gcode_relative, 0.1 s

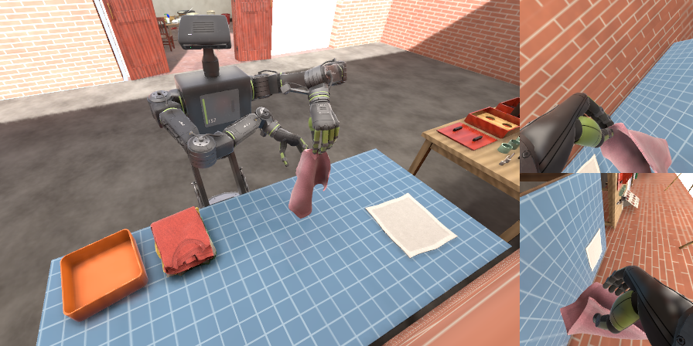R 412 180 1008, 79 -21 -57, 25 97 0, 50, tips 15 14 124, 21 80 126, 4 79 125, -12 80 121, -28 82 110. L 535 161 1161, 24 -9 -97, -90 36 -25, 0, tips 12 -38 125, 20 -52 126, 3 -55 127, -13 -47 122, -27 -49 109. Base. Camera 990 -262 1607, -66 33 -68, 44 90 0

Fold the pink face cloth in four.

T1 G91 G1 X8.0 Y-1.0 Z-5.5 A0.0 B0.0 C0.0 S50.0
T2 G91 G1 X0.0 Y0.0 Z0.0 A0.0 B0.0 C0.0 S0.0
